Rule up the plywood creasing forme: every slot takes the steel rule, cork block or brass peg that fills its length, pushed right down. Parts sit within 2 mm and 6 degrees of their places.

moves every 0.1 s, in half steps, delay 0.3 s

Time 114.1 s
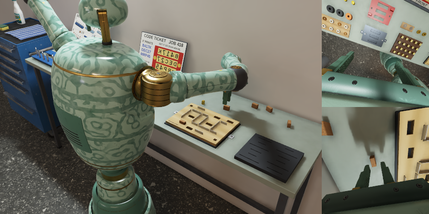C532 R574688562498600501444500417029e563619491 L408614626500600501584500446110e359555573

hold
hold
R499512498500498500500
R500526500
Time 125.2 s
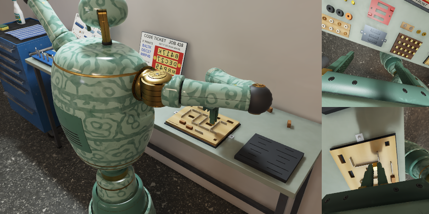C532 R550683509499600502436501423011e570612439 L408614626500600501584500446110e359555573

R501522489
R500514497
hold
hold
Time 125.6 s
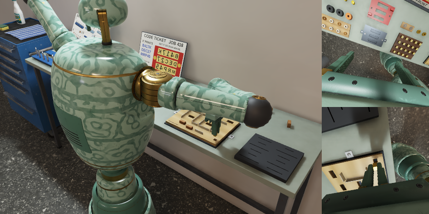C532 R550687496499600501436500423011e565613427 L408614626500600501584500446110e359555573

hold
hold
hold
R501498502
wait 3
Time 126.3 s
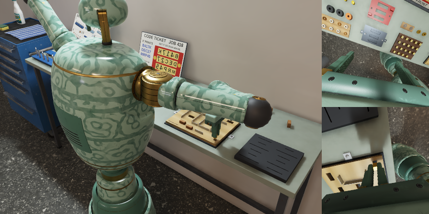C532 R550689496499600501436500424011e566614427 L408614626500600501584500446110e359555573

R500502500
R499506498
R500510497
R502510499
R500510500
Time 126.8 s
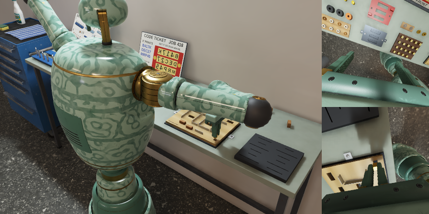C532 R551689496499600501436500424011e566614427 L408614626500600501584500446110e359555573

R497510500
R499510498
R500510500
R502510499
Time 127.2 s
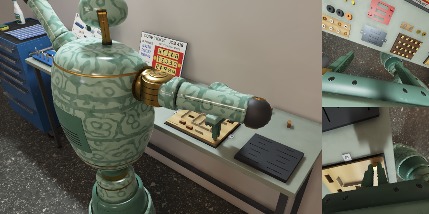C532 R551692496499600500435500424011e566615428 L408614626500600501584500446110e359555573

R500510497
R500508497
hold
hold
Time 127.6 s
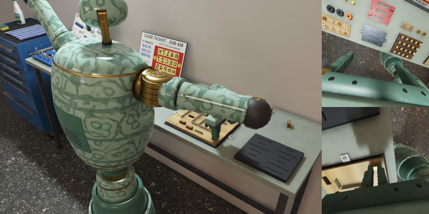C532 R551694496499600501436500424011e566616428 L408614626500600501584500446110e359555573

R502500499500500500510
R502498499500500500509
R500496500
hold
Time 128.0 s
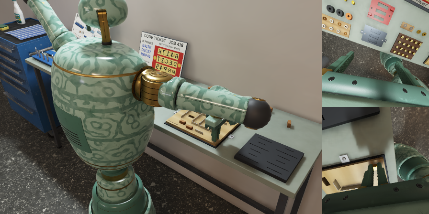C532 R551695496499600501436500423015e566616428 L408614626500600501584500446110e359555573

R500496500
R500492500
R498480501
R496470505
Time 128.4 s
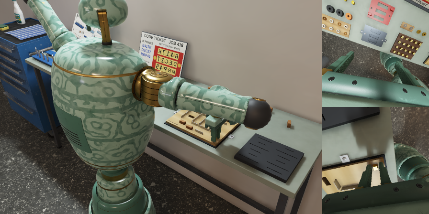C532 R551694496499600501436500424020e566616428 L408614626500600501584500446110e359555573

R494464522499496498500
R490462546499490498509e519482551
R486466574496480495500e527482590
R482470597495472494500
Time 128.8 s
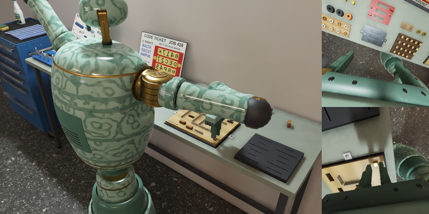C532 R550688498499600501437500423020e566614429 L408614626500600501584500446110e359555573

R478478608494466492500
R477486611495462491500
R477492614497460490500
R478496613497460490500
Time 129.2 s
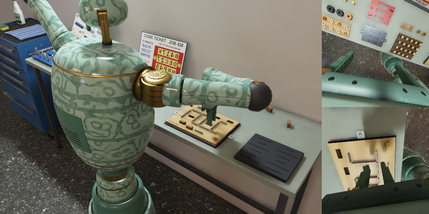C532 R546682517504600497453499412029e572611453 L408614626500600501584500446110e359555573

R478498613499462488500
R477500614500462487500
R478500616501460489500
R480500614501460489500
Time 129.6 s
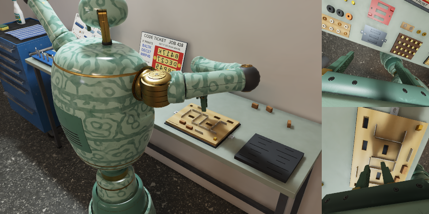C532 R542681539511599496478499403029e570611475 L408614626500600501584500446110e359555573

R480498614501460489500
R479498610504462489500
R482500597504466489500
R486500579504472492500
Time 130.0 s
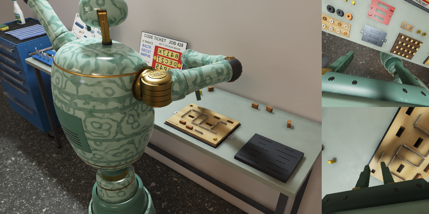C532 R536681568521598501511499401029e557614503 L408614626500600501584500446110e359555573

R492500552504482495500
R498500524505492496500
R502500509
hold
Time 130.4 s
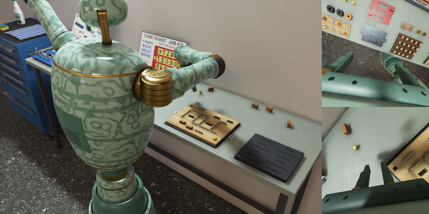C532 R533681585525596507531499405029e546617515 L408614626500600501584500446110e359555573

R502498499500500500500
hold
hold
hold
R500500500
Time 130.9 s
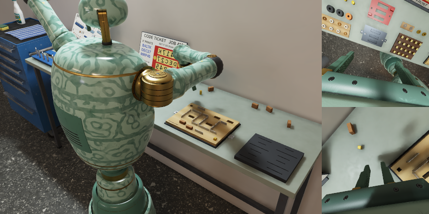C532 R533681587526596509532500405029e546617515 L408614626500600501584500446110e359555573

B501500500
B506498501
B511496502
B516495503
B520494503
B523493503
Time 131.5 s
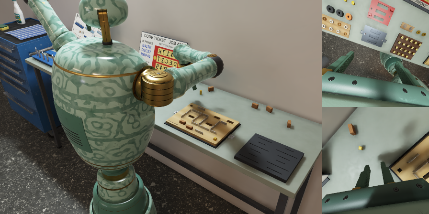C532 R534681588526596509533500406029e548617517 L410614627501600501584500446110e361555574

B524492504
B523492504
B521493503
B518495503
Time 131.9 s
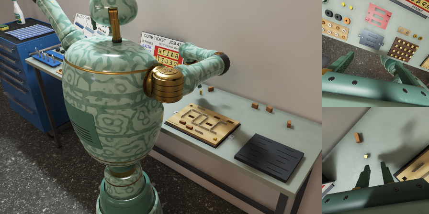C532 R542681595526596509534500406029e556617523 L417614633500600501585500447110e368555578

B513496502
B507498501
hold
hold
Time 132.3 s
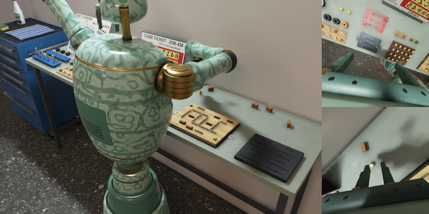C532 R549681600526596509534500406029e563617528 L423614637500600501585500448110e375555582

hold
hold
hold
hold
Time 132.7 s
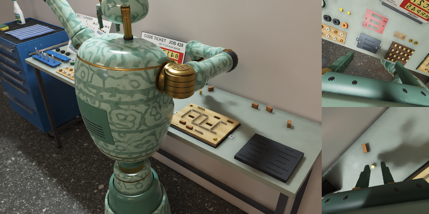C532 R549681600526596509535500406029e563617529 L423614637500600501585500448110e375555582

hold
R506502505
R514506515
R529514531501498502500
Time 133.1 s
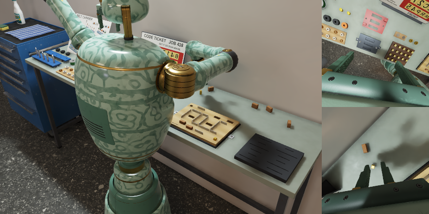C532 R549681600526596509535500406029e563617529 L423614637500600501585500448110e375555582

R543520545
R544524544501498502500
R537526537
R522520521
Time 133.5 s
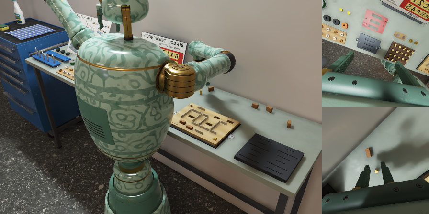C532 R553683605525596510535500406029e561619530 L423614637500600501585500448110e375555582

R509516508
hold
hold
hold
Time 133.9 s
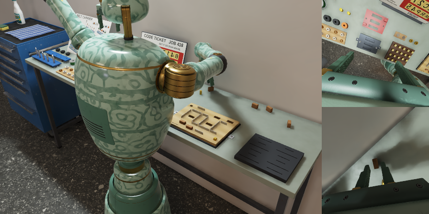C532 R560689612524597510536501407029e553624535 L423614637500600501585500448110e375555582

R502514499500498500500
R502528499
R500528500500498500500
R500518500
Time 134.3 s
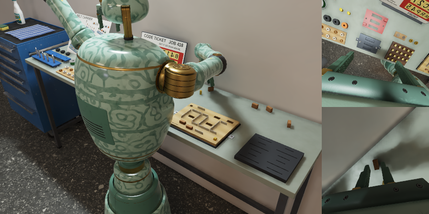C532 R560689612524596511536501407029e553624535 L423614637500600501585500448110e375555582

R499510498
R499504498500500500471
hold
hold
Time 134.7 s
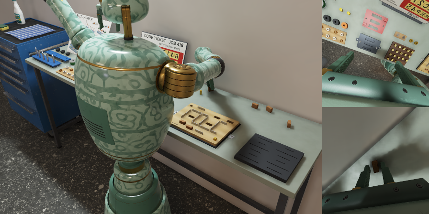C532 R560695612524596511537501407029e552627535 L423614637500600501585500448110e375555582

hold
R500496500
R500484500
R498468497
R493460485501504502500
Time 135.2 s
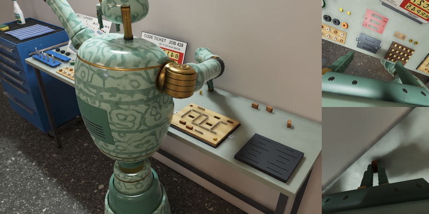C532 R560695612524596511537501407013e551627535 L423614637500600501585500448110e375555582

R487458470501508502500
R474462440500520500500e554466468
R462468411500534500500
R453478390498544501500
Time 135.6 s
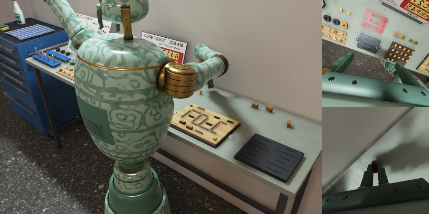C532 R559687609524596511535502406013e558623532 L423614637500600501585500448110e375555582

R449486382496552501500
R447494376496556501500
R445498376496558501500
R445500376497558502500
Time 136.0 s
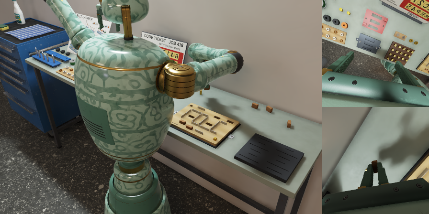C532 R550682590526596505510503401013e568617524 L423614637500600501585500448110e375555582

R446502378497556502500
R445508380497554502500
R448512391496552501500
R461516417497540502500
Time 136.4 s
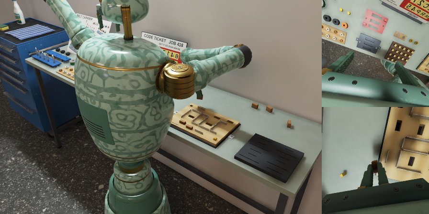C532 R537682560525596492463502407013e574606517 L423614637500600501585500448110e375555582

R474520444497526502500
R486522468497514502500
R493522488
R498514497500502500500
